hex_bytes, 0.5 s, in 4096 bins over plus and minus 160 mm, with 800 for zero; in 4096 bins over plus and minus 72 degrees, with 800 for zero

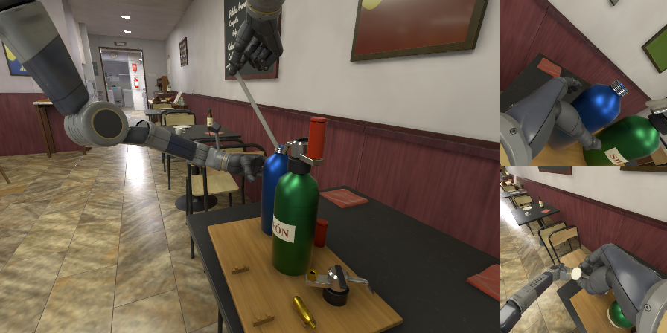R -28 -33 556, -52 79 33, 54 1 84, 0, tips 15 37 124, 24 54 126, 6 45 63, -10 43 56, -22 42 51. L 63 235 639, 62 21 -76, -78 0 -63, 96, tips 15 20 119, 21 -113 120, 4 -113 121, -13 -114 118, -28 -111 98. Base. Camera 409, 1 32 95, 100 -2 0

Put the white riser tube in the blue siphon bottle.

797BE44D290E9576F5FFF81278D82F7E5884844800800800800800800800800800803801805800800800000800800800800800800800800800800800800800800800800800800
